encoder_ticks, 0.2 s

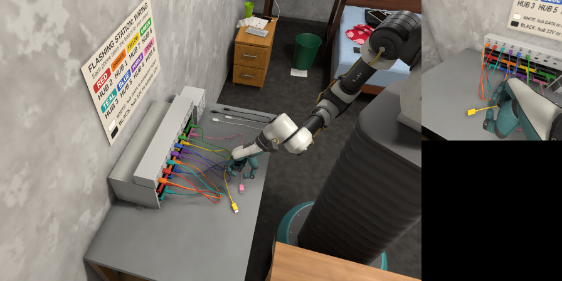R joints -13 16 116 -9 -67 77, 409 -336 906, 36 25 -90, 53 -85 -2, 10, tips 18 29 106, 18 65 108, 6 43 74, -10 40 66, -21 39 60. Torso joints 438. Base. Camera 874 10 1768, -45 -47 -76, -72 69 0
1905,2233,3372,1951,1285,2919,10,18,29,106,18,65,108,6,43,74,-10,40,66,-21,39,60,438,0,0,2048

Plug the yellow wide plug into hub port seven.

1876,2254,3363,2031,1380,2827,10,17,28,106,18,65,108,6,43,75,-10,41,65,-21,39,60,438,0,0,2048
